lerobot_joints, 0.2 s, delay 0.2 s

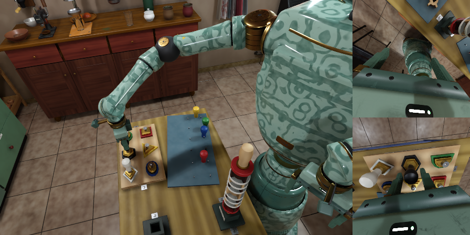R joints 80 49 -106 53 119 -74 44, 527 -469 101, 0 0 -100, -33 -94 0, 46. L joints 90 45 -104 142 102 -99 130, 282 157 220, 4 0 -100, 0 -100 0, 110. Torso joints 383. Base. Camera 687 140 810, -42 -58 -70, -78 63 -6
{"right_j1.pos": 80.1, "right_j2.pos": 48.9, "right_j3.pos": -105.7, "right_j4.pos": 53.5, "right_j5.pos": 119.2, "right_j6.pos": -74.1, "right_j7.pos": 43.9, "right_grip.pos": 42, "left_j1.pos": 90.1, "left_j2.pos": 45.0, "left_j3.pos": -104.2, "left_j4.pos": 142.3, "left_j5.pos": 102.1, "left_j6.pos": -99.0, "left_j7.pos": 129.6, "left_grip.pos": 100, "t1.pos": 383.2, "forward.pos": 0.0, "left.pos": 0.0, "turn_left.pos": 0.0}

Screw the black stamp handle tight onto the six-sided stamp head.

{"right_j1.pos": 77.4, "right_j2.pos": 49.3, "right_j3.pos": -99.7, "right_j4.pos": 53.5, "right_j5.pos": 116.0, "right_j6.pos": -76.5, "right_j7.pos": -10.0, "right_grip.pos": 42, "left_j1.pos": 90.1, "left_j2.pos": 44.9, "left_j3.pos": -104.2, "left_j4.pos": 142.3, "left_j5.pos": 102.1, "left_j6.pos": -99.0, "left_j7.pos": 129.6, "left_grip.pos": 100, "t1.pos": 383.3, "forward.pos": 0.0, "left.pos": 0.1, "turn_left.pos": 0.0}
